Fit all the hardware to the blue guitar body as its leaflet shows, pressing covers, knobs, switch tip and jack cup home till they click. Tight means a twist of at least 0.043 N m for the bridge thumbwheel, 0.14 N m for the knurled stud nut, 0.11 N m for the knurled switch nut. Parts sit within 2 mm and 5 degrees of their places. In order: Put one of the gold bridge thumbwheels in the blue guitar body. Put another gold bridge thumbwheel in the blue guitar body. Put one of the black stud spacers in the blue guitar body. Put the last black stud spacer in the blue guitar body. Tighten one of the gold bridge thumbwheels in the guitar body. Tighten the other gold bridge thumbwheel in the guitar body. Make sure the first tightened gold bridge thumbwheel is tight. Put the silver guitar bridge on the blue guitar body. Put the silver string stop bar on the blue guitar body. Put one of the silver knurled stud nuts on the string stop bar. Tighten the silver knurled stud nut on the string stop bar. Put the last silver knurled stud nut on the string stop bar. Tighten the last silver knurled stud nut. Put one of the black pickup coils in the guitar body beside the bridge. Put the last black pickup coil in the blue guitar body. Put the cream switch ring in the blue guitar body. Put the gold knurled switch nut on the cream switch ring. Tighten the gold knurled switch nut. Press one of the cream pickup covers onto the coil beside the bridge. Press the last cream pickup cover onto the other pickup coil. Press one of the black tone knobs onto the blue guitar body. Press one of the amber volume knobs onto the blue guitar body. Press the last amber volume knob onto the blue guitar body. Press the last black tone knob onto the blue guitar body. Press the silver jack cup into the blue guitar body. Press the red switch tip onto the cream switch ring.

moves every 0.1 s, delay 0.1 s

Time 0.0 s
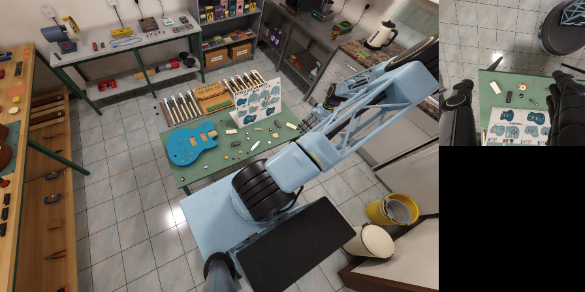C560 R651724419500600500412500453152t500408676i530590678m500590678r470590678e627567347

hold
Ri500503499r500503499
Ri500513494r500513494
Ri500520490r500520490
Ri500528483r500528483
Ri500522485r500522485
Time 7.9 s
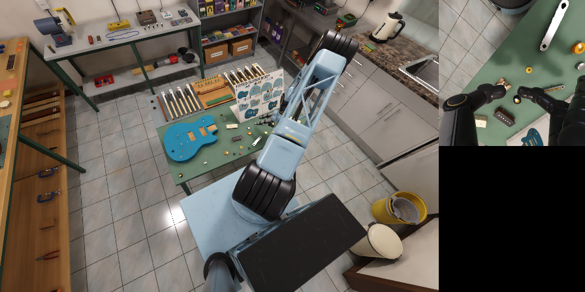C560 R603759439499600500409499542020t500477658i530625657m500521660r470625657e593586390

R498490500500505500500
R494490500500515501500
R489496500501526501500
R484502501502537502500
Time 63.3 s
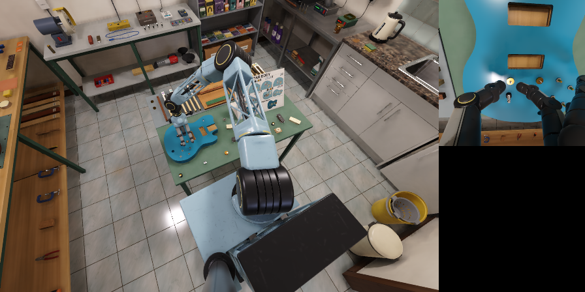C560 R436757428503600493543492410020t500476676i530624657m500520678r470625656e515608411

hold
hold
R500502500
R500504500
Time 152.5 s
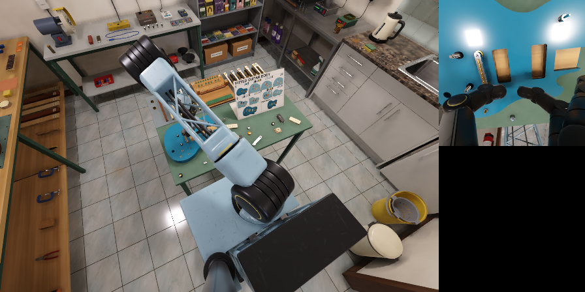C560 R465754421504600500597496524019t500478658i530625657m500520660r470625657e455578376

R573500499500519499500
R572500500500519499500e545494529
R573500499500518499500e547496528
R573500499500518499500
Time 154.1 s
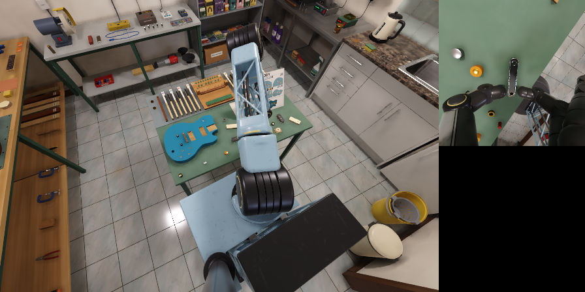C560 R571769420505600495575493434019t500477658i530625657m500520660r470625657e526593409

R499507500
hold
hold
hold
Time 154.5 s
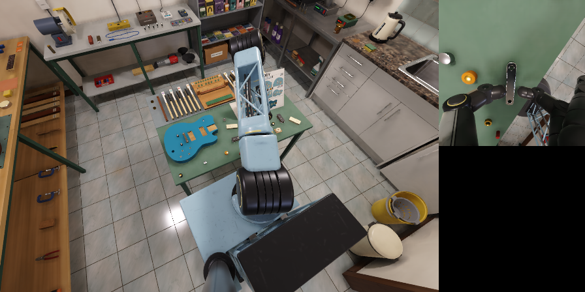C560 R571771420506600495575493434019t500477658i530625657m500520660r470625657e527595409

hold
R500502500
R500504500500500501500
R500505500
R500505500
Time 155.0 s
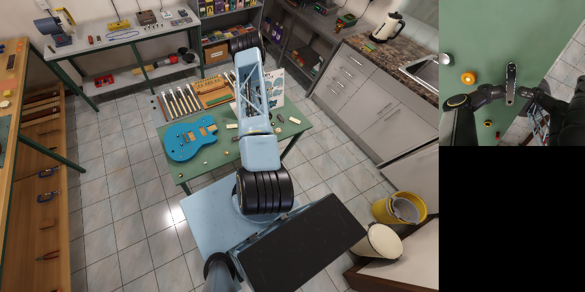C560 R572772420505600495575493434019t500477658i530625657m500520660r470625657e529596410

R499505500
R499505500
R500504500
hold
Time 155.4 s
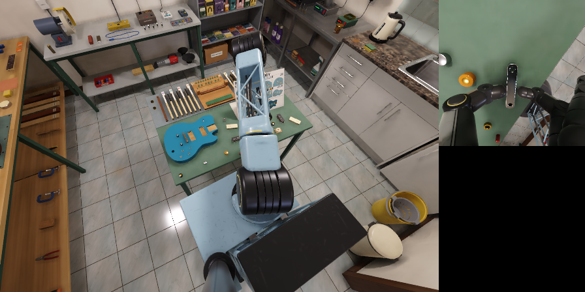C560 R571775420505600495575493434019t500477658i530625657m500520660r470625657e529597410

hold
Rt500503500m500499500
Rt500506500m500495500
R500500500t500506500
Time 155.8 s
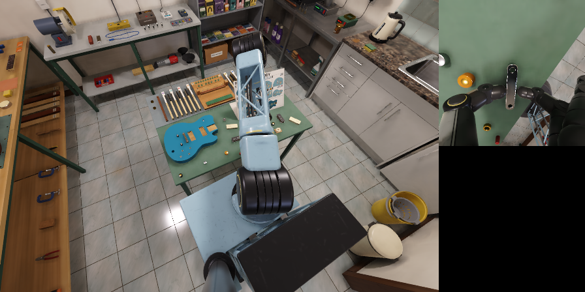C560 R571775420505600495575493434016t500479658i530625657m500519660r470625657e529598410

Rt500501500m500495500
Rm500499499
Rt500501499i500497503m500496498r500497503
Rt500502498i500493506r500493506
Ri500493506m500496498
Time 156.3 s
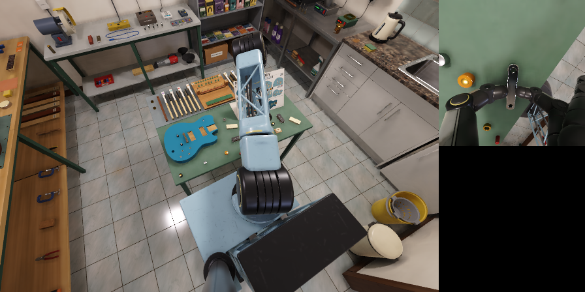C560 R571775420505600495575493434012t500481658i530624658m500516660r470624658e529597410

Ri500493505r500493506
Rt500502499i500494505r500493506
Ri500493505
Ri500493505r500498502
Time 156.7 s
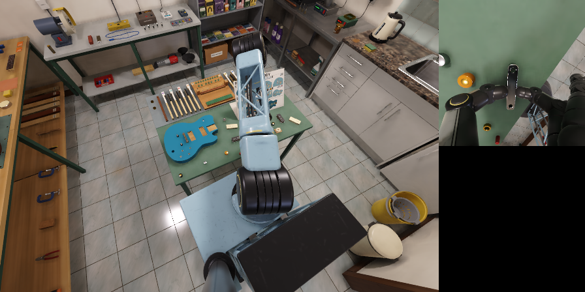C560 R571775420505600495575493434012t500481658i530616665m500516660r470615665e529597410

R500495500i500498502
R499488500i500498501
R495475500500499500500
R488464499500498500500
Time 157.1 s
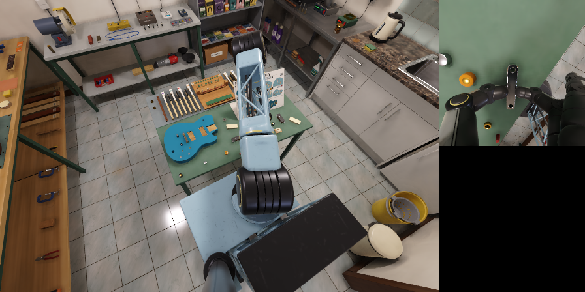C560 R571772420505600495575493434011t500481658i530610668m500516660r470612667e528593409

R471460499500493500500i500497501e469464488
R452463498500489500500e458462484
R437471498500485500500i500497502e452468483
R431478497500484500500
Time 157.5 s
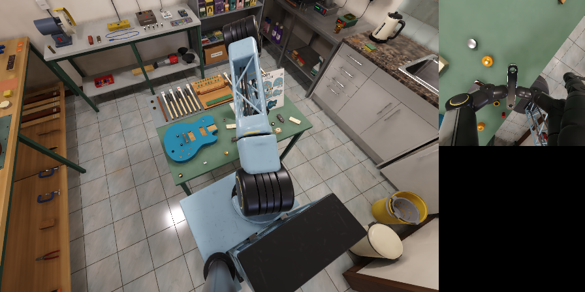C560 R557756420505600497582494443011t500481658i530607670m500516660r470612667e514577403

R430483497499483500500
R429487498499483501500
R428489498500483501500
R428492497500483501500
